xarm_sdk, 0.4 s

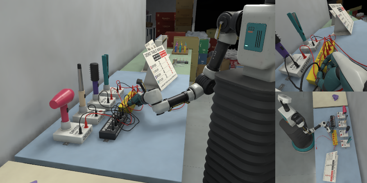R 399 -505 849, 60 -54 -59, -65 -76 2, 1, tips 20 35 106, 19 57 108, 7 45 63, -10 43 56, -22 42 51. Base. Camera 933 627 1379, -44 -83 -34, -88 47 0
arm.set_servo_cartesian([399.0, -505.0, 848.9, 178.1, -53.6, -39.3])
arm.set_gripper_position(5)
arm.move_thumb(20.4, 35.2, 106.5)
arm.move_index(18.7, 56.7, 108.0)
arm.move_middle(6.7, 44.7, 62.6)
arm.move_ring(-10.4, 42.9, 55.8)
arm.move_little(-21.9, 41.8, 50.7)
base.move(0.0, 0.0, 0.0)

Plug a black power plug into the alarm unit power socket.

arm.set_servo_cartesian([397.1, -501.8, 841.0, 172.2, -52.8, -34.5])
arm.set_gripper_position(1)
arm.move_thumb(19.4, 56.7, 93.0)
arm.move_index(23.7, 34.7, 89.0)
arm.move_middle(6.7, 44.7, 62.5)
arm.move_ring(-10.6, 43.2, 55.6)
arm.move_little(-21.5, 41.8, 50.6)
base.move(-0.1, 0.0, 0.0)
